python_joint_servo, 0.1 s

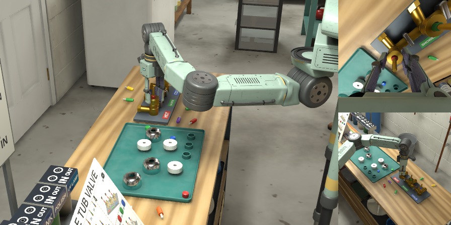R joints -41 93 80 93 -94 -100 160, 761 -52 85, 0 0 -100, -55 -84 0, 37. Torso joints 560. Camera 205 1430 869, 28 -84 -47, -95 -32 1
arm.servo_j([-0.717, 1.632, 1.396, 1.631, -1.642, -1.741, 2.795])
arm.gripper.move(0.037)
torso.move(0.560)

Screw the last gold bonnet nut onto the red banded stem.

arm.servo_j([-0.718, 1.626, 1.394, 1.637, -1.636, -1.743, 2.863])
arm.gripper.move(0.047)
